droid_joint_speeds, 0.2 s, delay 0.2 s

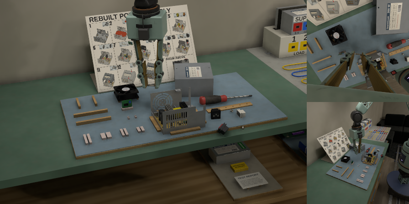R joints -12 32 110 -2 40 69, 718 136 122, -2 -2 -100, -83 -55 3, 31. Torso joints 67. Base. Camera -385 1157 816, 65 -61 -46, -69 -72 -3

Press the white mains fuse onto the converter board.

[-0.36, -0.16, 0.32, -0.26, 0.06, -0.26, 0.85, 0.000, 0.000, 0.000, 0.00]
